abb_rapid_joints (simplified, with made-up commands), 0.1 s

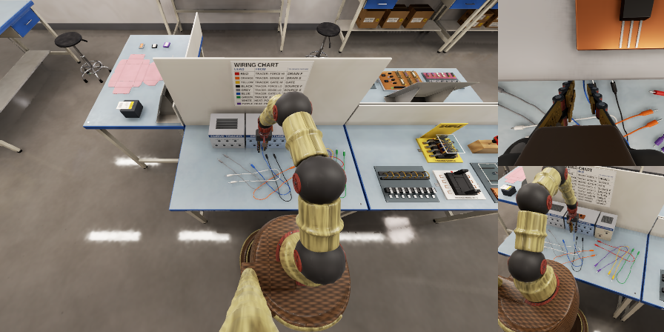R joints -9 47 34 67 1 31 7, 677 104 77, 1 1 -100, 3 -100 -1, 26. Torso joints 413. Base. Head 0 63. Camera 46 192 1084, 44 0 -90, 0 -100 0
MoveAbsJ [-9.0,47.2,34.4,66.6,0.7,30.7,6.8], v10, fine, tool0;
g_MoveTo 26.1;
Set_torso [413.3];
Set_base [0.0,0.0,0.0];
Set_head [-0.1,63.2];

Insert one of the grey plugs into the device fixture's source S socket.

MoveAbsJ [-12.6,44.3,35.3,69.2,0.0,30.3,4.2], v300, fine, tool0;
